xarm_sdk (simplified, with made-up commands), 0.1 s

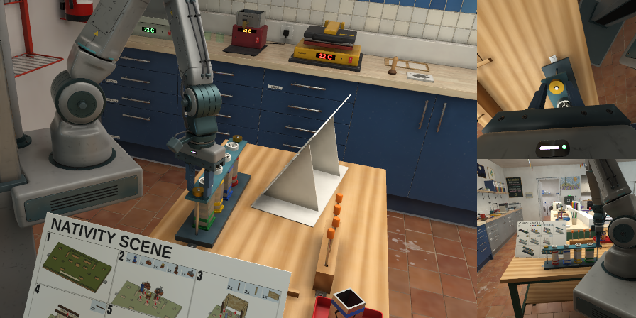R 254 -263 152, 0 -1 -100, -40 92 -1, 39. Base. Camera -244 -1072 714, 54 71 -45, 82 -57 8
arm.set_servo_cartesian([253.8, -263.1, 152.0, -179.5, 0.1, -156.5])
arm.set_gripper_position(299)
base.move(0.0, 0.0, 0.0)

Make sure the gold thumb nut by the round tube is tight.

arm.set_servo_cartesian([258.1, -258.9, 174.2, -179.7, 0.3, -152.8])
base.move(-0.1, 0.0, 0.0)
